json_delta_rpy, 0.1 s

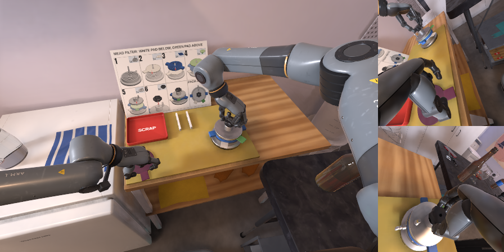R 564 -204 122, -1 0 -100, -51 -86 0, 39, tips 16 19 123, 26 75 125, 6 73 124, -13 41 58. L 417 130 50, 0 1 -100, -45 89 1, 27, tips 17 -16 108, 27 -76 109, 6 -44 75, -13 -40 67. Base. Head -5 50. Camera 127 -6 627, 64 -6 -77, -9 -100 0

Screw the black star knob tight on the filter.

{"right": {"position": {"x": -0.2, "y": 0.4, "z": -0.1}, "rotation": {"roll": 0.0, "pitch": 0.3, "yaw": -11.9}, "grip": 0.25, "thumb": {"thumb_x": -0.5, "thumb_y": -1.0, "thumb_z": 0.5}, "middle": {"middle_x": 0.0, "middle_y": 1.0, "middle_z": 0.1}}, "left": {"grip": 0.29}}
